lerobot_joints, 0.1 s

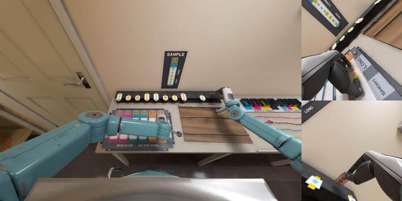R joints 28 53 -48 69 95 26 -24, 603 -458 131, 77 -1 -64, 63 -12 76, 0, tips 15 38 124, 17 50 125, 6 44 66. L joints 56 -1 -103 80 12 -78 100, 415 -71 10, 7 0 -100, -100 1 -7, 30, tips 19 -14 108, 17 -74 108, 6 -43 74. Torso joints 425. Base. Head 0 50. Camera 108 1 627, 64 0 -76, 0 -100 0
{"right_j1.pos": 28.3, "right_j2.pos": 53.3, "right_j3.pos": -48.2, "right_j4.pos": 69.4, "right_j5.pos": 94.9, "right_j6.pos": 25.7, "right_j7.pos": -23.7, "right_grip.pos": 0, "right_thumb_x.pos": 15.4, "right_thumb_y.pos": 38.3, "right_thumb_z.pos": 123.6, "right_index_x.pos": 16.8, "right_index_y.pos": 49.9, "right_index_z.pos": 125.2, "right_middle_x.pos": 6.1, "right_middle_y.pos": 43.6, "right_middle_z.pos": 66.3, "left_j1.pos": 55.9, "left_j2.pos": -0.7, "left_j3.pos": -102.6, "left_j4.pos": 79.7, "left_j5.pos": 12.1, "left_j6.pos": -77.6, "left_j7.pos": 99.9, "left_grip.pos": 31, "left_thumb_x.pos": 18.8, "left_thumb_y.pos": -14.1, "left_thumb_z.pos": 108.3, "left_index_x.pos": 16.8, "left_index_y.pos": -73.8, "left_index_z.pos": 107.8, "left_middle_x.pos": 6.0, "left_middle_y.pos": -43.5, "left_middle_z.pos": 74.0, "t1.pos": 424.7, "forward.pos": 0.0, "left.pos": 0.0, "turn_left.pos": 0.0, "pan.pos": 0.1, "tilt.pos": 50.0}

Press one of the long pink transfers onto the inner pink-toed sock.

{"right_j1.pos": 28.7, "right_j2.pos": 53.0, "right_j3.pos": -48.4, "right_j4.pos": 68.8, "right_j5.pos": 94.4, "right_j6.pos": 25.5, "right_j7.pos": -23.3, "right_grip.pos": 0, "right_thumb_x.pos": 16.1, "right_thumb_y.pos": 42.0, "right_thumb_z.pos": 122.8, "right_index_x.pos": 17.1, "right_index_y.pos": 48.6, "right_index_z.pos": 124.3, "right_middle_x.pos": 6.1, "right_middle_y.pos": 43.7, "right_middle_z.pos": 66.2, "left_j1.pos": 55.9, "left_j2.pos": -0.9, "left_j3.pos": -102.5, "left_j4.pos": 78.5, "left_j5.pos": 11.5, "left_j6.pos": -77.2, "left_j7.pos": 100.1, "left_grip.pos": 15, "left_thumb_x.pos": 22.2, "left_thumb_y.pos": -30.0, "left_thumb_z.pos": 106.3, "left_index_x.pos": 16.8, "left_index_y.pos": -73.0, "left_index_z.pos": 107.9, "left_middle_x.pos": 6.0, "left_middle_y.pos": -43.5, "left_middle_z.pos": 74.2, "t1.pos": 424.5, "forward.pos": 0.0, "left.pos": 0.0, "turn_left.pos": 0.0, "pan.pos": 0.0, "tilt.pos": 49.9}
